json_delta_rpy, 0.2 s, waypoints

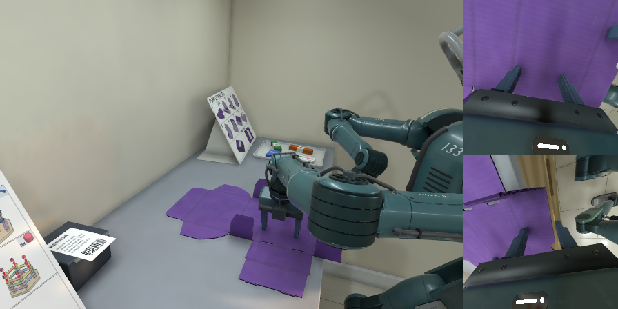R 304 -53 10, 27 -1 -96, -96 0 -27, 56. L 443 47 17, 0 -25 -97, -100 1 0, 75. Base. Camera 357 757 480, 29 -89 -35, -94 -33 5

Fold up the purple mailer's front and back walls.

{"right": {"position": {"x": 5.1, "y": 0.3, "z": -1.0}, "rotation": {"roll": 0.0, "pitch": 0.1, "yaw": 0.0}}, "left": {"position": {"x": 0.2, "y": 0.9, "z": -10.5}, "rotation": {"roll": 0.3, "pitch": 0.5, "yaw": -0.3}, "grip": 0.69}, "base": {"forward": -0.1, "left": 0.0, "turn_left": 0.0}}
